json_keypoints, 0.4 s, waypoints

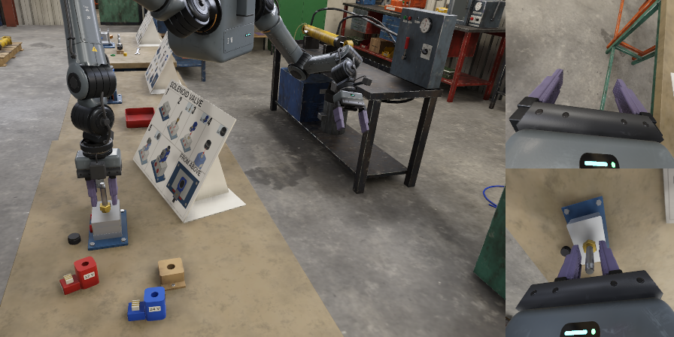R 38 -625 91, 0 0 -100, 79 61 0, 35. L 487 79 129, 39 -57 -73, -68 -71 19, 94. Base. Camera 688 -1261 619, -34 82 -45, 91 41 5
{"right": {"points": [38.1, -625.2, 210.8, 16.2, -641.8, 90.8, 59.7, -608.0, 90.8]}, "left": {"points": [440.7, 147.1, 216.4, 448.7, 38.5, 140.2, 525.6, 119.6, 118.0]}, "base": [0.0, 0.0, 0.000]}

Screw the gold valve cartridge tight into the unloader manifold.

{"right": {"points": [38.2, -625.0, 208.8, 31.9, -651.7, 88.8, 43.9, -598.0, 88.8]}, "left": {"points": [440.8, 147.1, 216.3, 448.7, 38.5, 140.2, 525.7, 119.6, 118.0]}, "base": [-0.1, 0.1, 0.000]}
